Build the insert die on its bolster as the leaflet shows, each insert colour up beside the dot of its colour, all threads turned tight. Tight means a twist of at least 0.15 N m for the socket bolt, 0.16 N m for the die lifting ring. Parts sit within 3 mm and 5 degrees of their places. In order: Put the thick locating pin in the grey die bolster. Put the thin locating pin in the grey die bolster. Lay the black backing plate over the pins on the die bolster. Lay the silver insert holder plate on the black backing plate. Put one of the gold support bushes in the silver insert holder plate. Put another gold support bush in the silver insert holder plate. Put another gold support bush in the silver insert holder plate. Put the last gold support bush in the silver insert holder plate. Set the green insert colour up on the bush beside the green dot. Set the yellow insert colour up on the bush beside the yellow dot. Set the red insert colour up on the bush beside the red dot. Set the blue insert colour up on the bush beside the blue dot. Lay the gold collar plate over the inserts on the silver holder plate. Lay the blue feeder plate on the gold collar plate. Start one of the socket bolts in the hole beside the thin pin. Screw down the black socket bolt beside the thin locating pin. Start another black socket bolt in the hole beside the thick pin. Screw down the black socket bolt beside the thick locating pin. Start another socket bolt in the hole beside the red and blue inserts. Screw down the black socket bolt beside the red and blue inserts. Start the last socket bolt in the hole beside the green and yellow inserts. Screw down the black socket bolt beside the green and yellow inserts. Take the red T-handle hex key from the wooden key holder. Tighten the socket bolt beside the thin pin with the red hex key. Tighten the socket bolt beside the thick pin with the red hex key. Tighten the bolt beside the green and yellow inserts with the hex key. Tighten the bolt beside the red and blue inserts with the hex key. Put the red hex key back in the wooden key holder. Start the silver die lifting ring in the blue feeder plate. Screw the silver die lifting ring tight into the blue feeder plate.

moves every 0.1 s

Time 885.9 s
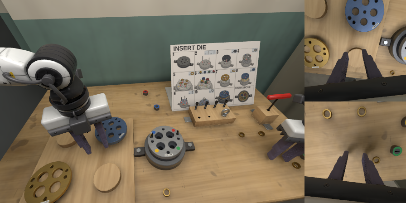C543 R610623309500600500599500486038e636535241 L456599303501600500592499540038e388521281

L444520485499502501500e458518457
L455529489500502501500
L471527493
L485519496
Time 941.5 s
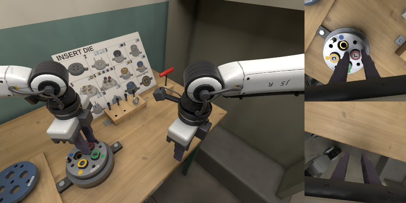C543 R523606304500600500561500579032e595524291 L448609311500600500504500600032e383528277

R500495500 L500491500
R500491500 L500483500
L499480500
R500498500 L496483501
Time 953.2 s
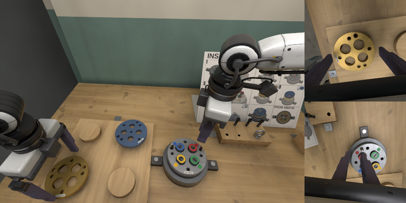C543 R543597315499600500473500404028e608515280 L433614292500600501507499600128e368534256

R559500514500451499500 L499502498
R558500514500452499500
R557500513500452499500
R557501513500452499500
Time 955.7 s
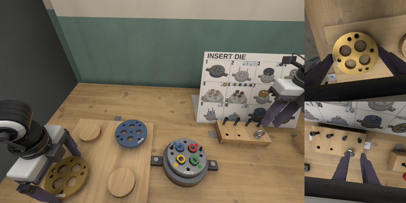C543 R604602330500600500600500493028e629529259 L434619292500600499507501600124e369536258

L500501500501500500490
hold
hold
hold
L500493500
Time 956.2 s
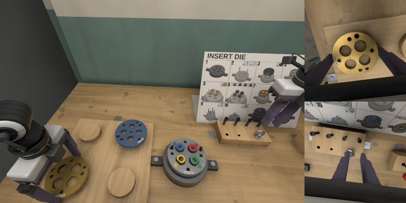C543 R604602330500600500600500493028e629529259 L434619292500600500507500600124e369536258

L502483500e498492497
L508468501e503486504
R501500500 L516456502500501500500
L530455505500502500500
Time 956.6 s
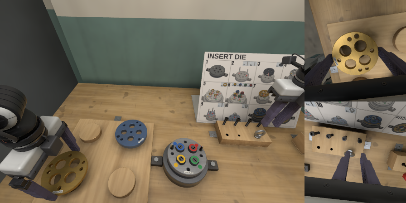C543 R604602330500600500600500493028e629529259 L436610292500600500507500600124e370531259

L543461507500503500500
L552475508500503500500e539476549
L556487508500503500500e544481548
L557495507500503499500e549487544
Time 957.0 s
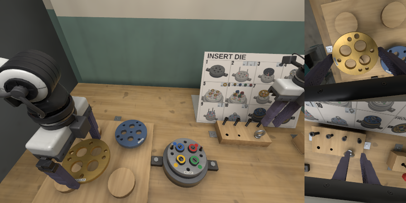C543 R604602330500600500600500493028e629529259 L458596295499600500511501599124e386522279

L557498507501503499500e551491539
L558498508501503499500e553494534
L558498508500503499500e554496528
L558498508500503499500e556498523
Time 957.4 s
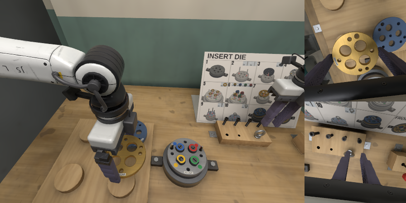C543 R604602330500600500600500493028e629529259 L483596298499600499516501599124e410519295

L557498509501503499500e555499518
L557498509501503499500e554500513
L557498509501503499500e554501508
L556498508500503499500e552503504
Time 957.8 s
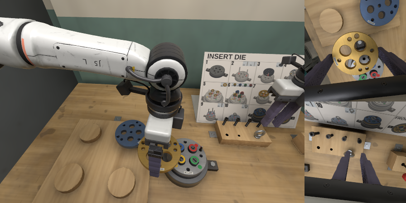C543 R604602330500600500600500493028e629529259 L508597302499600500520500598124e434519301

L552498508500503499500e548503500
L540501507501502499500
L527505505
L514508504
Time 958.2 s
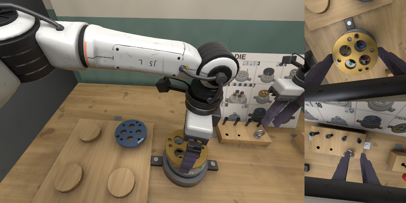C543 R604602330500600500600500493028e629529259 L526598304499600500523500597124e452521301

L504510502
L500506501
hold
L500498501
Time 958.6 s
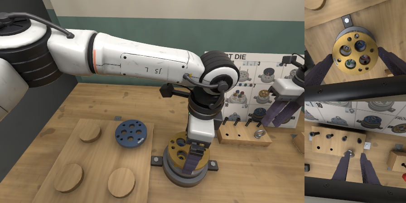C543 R604602330500600500600500493028e629529259 L527601305500600500523500597124e453523301

hold
hold
hold
L500501499500501500500
L501505499
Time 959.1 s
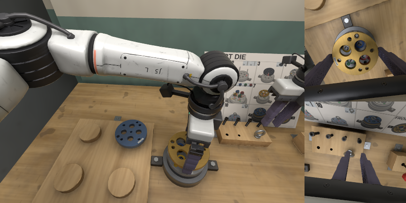C543 R604602330500600500600500493028e629529259 L527602305500600500524500597124e453523301

L500510499
L500513500
L500511500
L500507500
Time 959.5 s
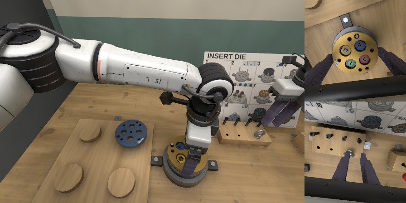C543 R604602330500600500600500493028e629529259 L528608305500600500524500597124e454526302

L500503500
hold
hold
L500500499500500500510
L500499499
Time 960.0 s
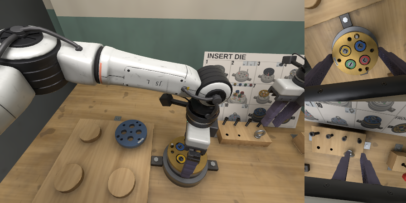C543 R604602330500600500600500493028e629529259 L528609305500600500524500597124e454527302

hold
hold
hold
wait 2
L500493500
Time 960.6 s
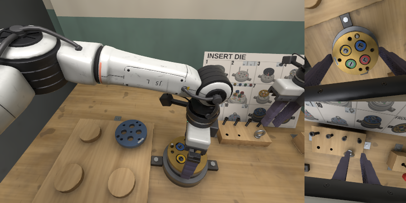C543 R604602330500600500600500493028e629529259 L528608305500600500524500597128e454527302

L499486501
L494485503500501500500
L487488507
L475496514500501500500
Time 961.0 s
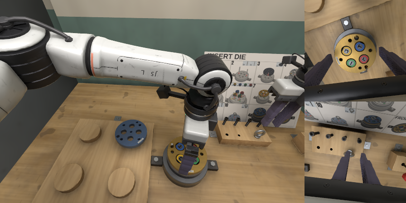C543 R604602330500600500600500493028e629529259 L525603306500600500525500597128e451524302

L463505520500502500500
L453511525500503500500
L447513529500503500500
L445514530500503500500
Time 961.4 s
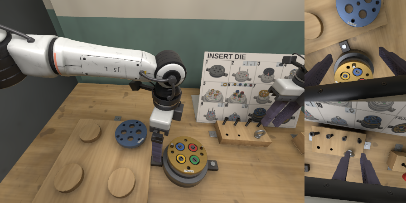C543 R604602330500600500600500493028e629529259 L505606317500600500529500596128e433526303

L446514529500503500500
L450512527500502501500
L457509523500502501500e471502492
L471506516
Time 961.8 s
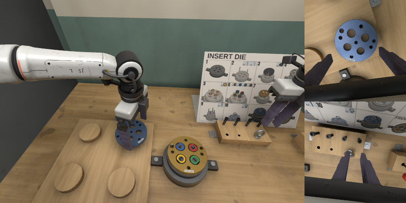C543 R604602330500600500600500493028e629529259 L484612328500600500532500595128e416529299

L483503510
L492502505
hold
L500501500500501500500
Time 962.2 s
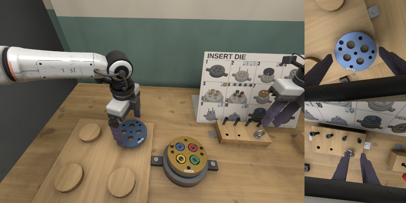C543 R604602330500600500600500493028e629529259 L479613331500600500533500595128e413530299

hold
hold
hold
L501506500
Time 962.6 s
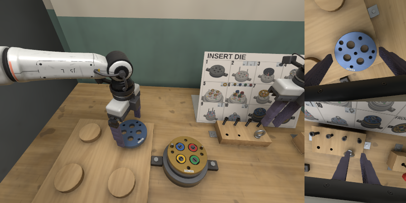C543 R604602330500600500600500493028e629529259 L479613331500600500534500594128e413530299

L502512500
L502514500
L501513500500499500460
L500509500500499500460
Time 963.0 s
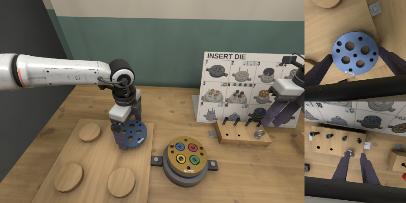C543 R604602330500600500600500493028e629529259 L480619331500600500533500595128e414533299

L500504500500500500460
L500500500500501500460
L500500500500501500490
L500500500500500500490
L500500500500500500490
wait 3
L500493500
L501484499
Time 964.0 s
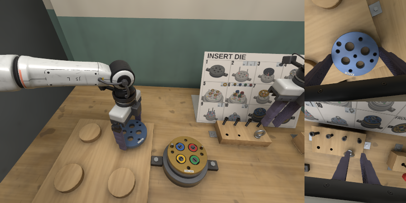C543 R604602330500600500600500493028e629529259 L479619331500600500533500594124e414533299

L507467497501503500500
L514454494501507500500
L527449486500513500500
L537456480500519500500
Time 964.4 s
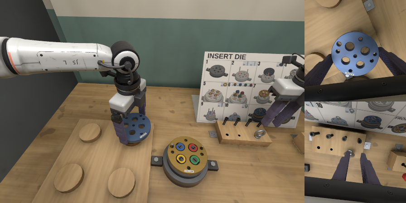C543 R604602330500600500600500493028e629529259 L485603328500600500543501590124e417526299

L545471475501523500500
L548485473500525500500e537492506
L550492473500526499500e541495505
L550495474500525499500e542498503
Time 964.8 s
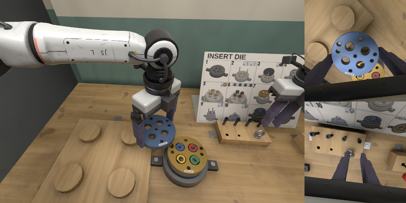C543 R604602330500600500600500493028e629529259 L506597316500600500573500568124e433522302

L548496474500524499500e543501501
L544497475500523500500e540503499
L534500481500518500500e532503498
L523503487500512499500e521503498
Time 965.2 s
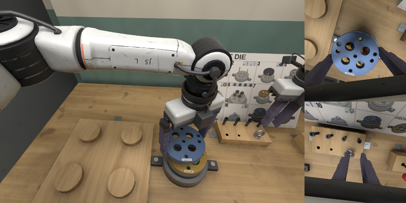C543 R604602330500600500600500493028e629529259 L523597307499600500591501542124e450523302

L511507494500506499500e510504499
L503508498e503504500
L500504500e501501500
hold
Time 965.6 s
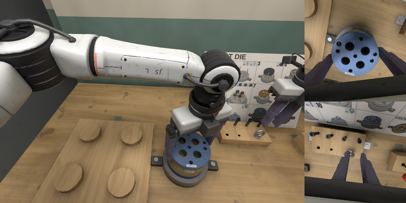C543 R604602330500600500600500493028e629529259 L528601305500600500594500535124e453525302

hold
L499496500
hold
hold
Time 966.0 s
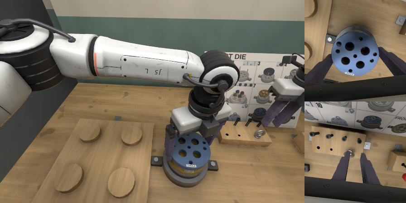C543 R604602330500600500600500493028e629529259 L528601305500600500594500535124e453525302

L499498499
L499501499501499500500
L499505500
L500507500
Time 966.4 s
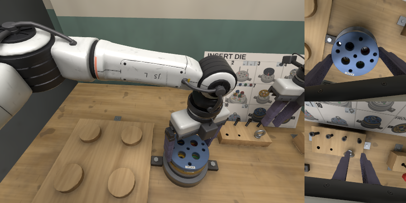C543 R604602330500600500600500493028e629529259 L527603305500600501593500536124e453526302

L500505499
L500502500
L500499500
L500498500500500500500
hold
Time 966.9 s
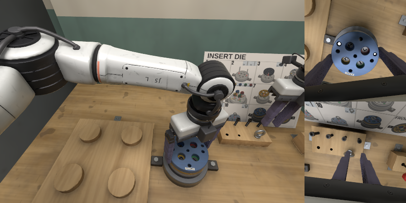C543 R604602330500600500600500493028e629529259 L528606305500600500593500536124e453528302

hold
L500501500500500500510
L500500500
hold
hold
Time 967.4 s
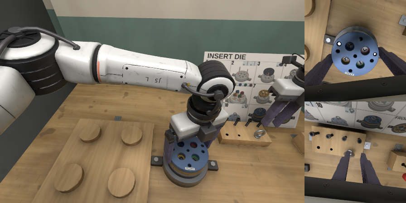C543 R604602330500600500600500493028e629529259 L528606305500600500593500536125e453528302

hold
hold
R500500500
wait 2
R502500509500507500500 L500492499
R504501519500515500500 L499484499
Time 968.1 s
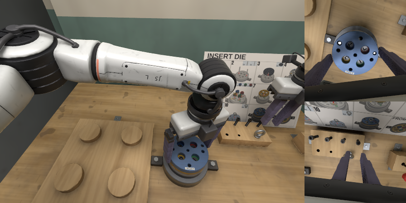C543 R605602333500600500599500486028e628529260 L528604305500600500593500536128e453527302

R504504523500517500500 L496479500
R504507521500516500500 L490479499
R502505513500510500500 L478486497
R501502505 L465495496
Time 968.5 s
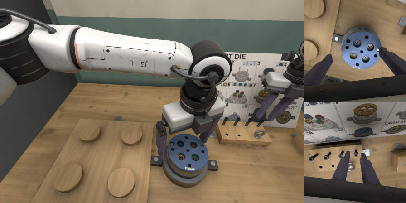C543 R606604340500600499595500467028e624530267 L520597304500600500593500536128e448522302

L450500494
L440500493
L436500492e438497491
L435500492e438498485
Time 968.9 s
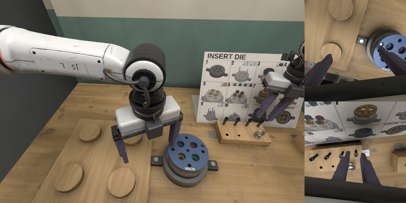C543 R606605340500600500595500468028e624530267 L495597301501600501593499536128e423522300

L435500492e436499478
L435501492
L435506492
L438513493
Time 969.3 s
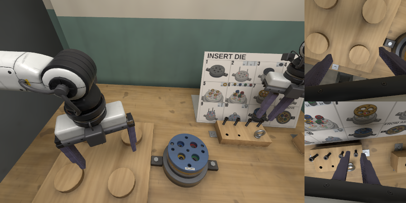C543 R606604340500600500595500468028e624530267 L467598297501600501593499536128e395523288

L448523494
L461530495
L476526497
L489518499
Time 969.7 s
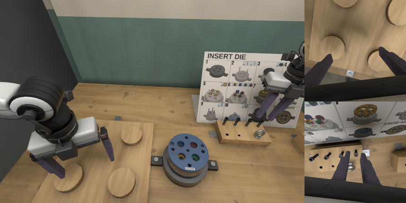C543 R606604340500600500595500468028e624530267 L452609295500600500593500536128e380531275

L496509500
L499503501
Le501495501
hold
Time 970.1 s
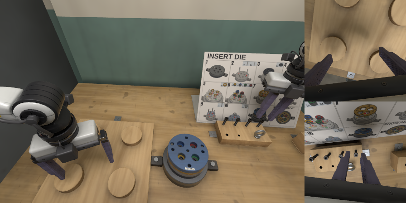C543 R606604340500600500595500468028e624530267 L452611295500600500593500536128e380532275

hold
hold
R500505498
R501509497
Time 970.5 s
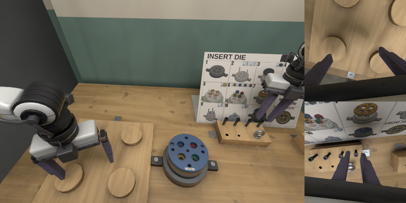C543 R606606339500600500595500468028e624530267 L452611295500600500593500536128e380531275

R502512498
R501511500500500500472
R500507500
R499503500
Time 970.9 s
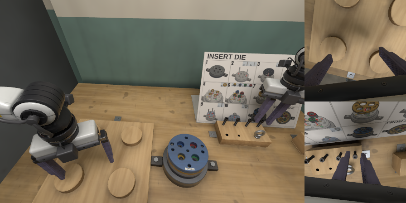C543 R607610339500600500595500468028e624532267 L452611295500600500593500536128e380531275

hold
hold
hold
hold
R500492500
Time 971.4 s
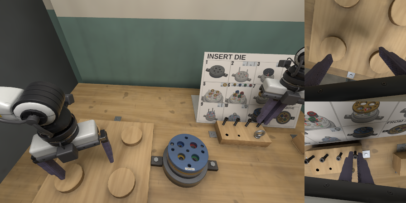C543 R607610339500600499595500468012e624532267 L452611295500600500593500536128e380531275

R500482500
R499467500
R496457498500498500500
R487453493500493500500
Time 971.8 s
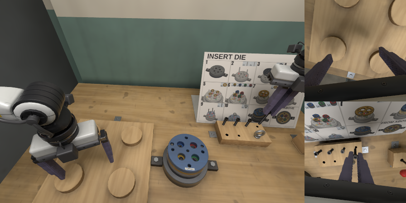C543 R605595338500600500595500470012e625528266 L452611295500600500593500536128e380531275

R476455488500487500500e499482496
R461467480500479500500e499484496
R449481474499473500500
R443492471499469500500 L500500500
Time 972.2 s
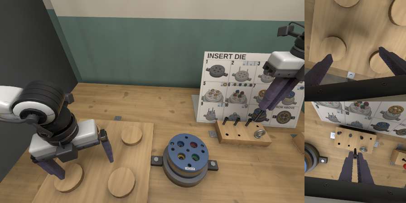C543 R587581329501600500600499504012e625521264 L452611295500600500593500536128e380531275

R441498471499467500500
R440500470499467501500
R439501469499468501500e488492514
R439501470500468501500e483490518
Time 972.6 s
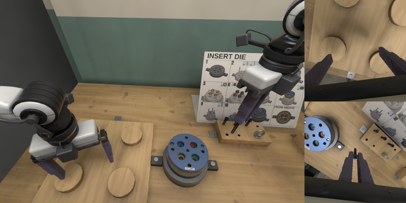C543 R561581316501600500586499551012e621519268 L452611295500600500593500536128e380531275

R441501471499468501500e479491522
R449501474499472501500
R459503479499478501500
R473507487500486501500
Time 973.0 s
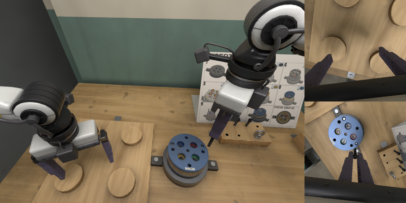C543 R541582305501600500561499579012e612516277 L452611295500600500593500536128e380531275

R486511494500493501500
R495508498
hold
hold
R500500500
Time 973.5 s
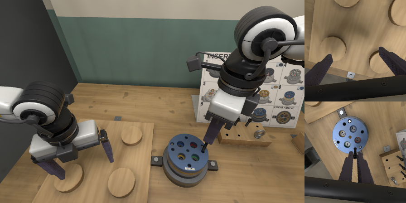C543 R539585304500600500558500582012e610517279 L452611295500600500593500536128e380531275

hold
hold
R500500500500495500500
R500501500500491500500
R501504499500492500500
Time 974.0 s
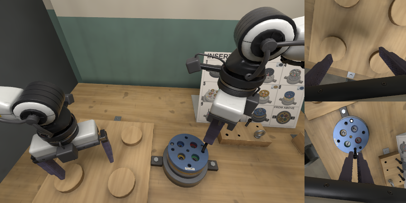C543 R539586304500600500551500586012e610518279 L452611295500600500593500536128e380531275

R501507499500493500500
R500513500
R500518500
R500520500e500506502
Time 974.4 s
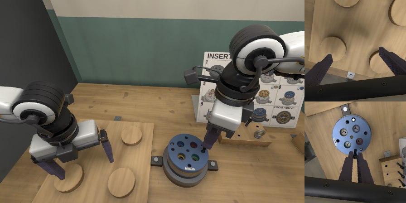C543 R539592304500600500547500588012e610520280 L452611295500600500593500536128e380531275

R500520500e500507502
R500520500e500508502
R500520500e500508502
R500515500
